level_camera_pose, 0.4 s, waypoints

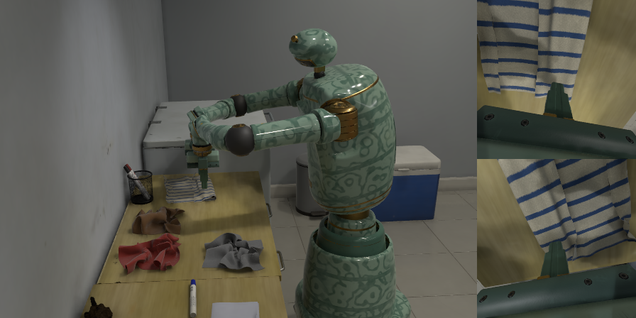R -161 685 1851, -1 100 2, -100 0 -5, 0. L -140 686 1711, 0 100 1, 100 0 5, 0. Base. Camera 1482, -1 33 94, 100 3 0
R460671713499600502400500495000 L465672678500600501600500505000 B500500500

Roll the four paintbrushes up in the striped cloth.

R461676713501600502400501496003 L466675678502600501600498505001
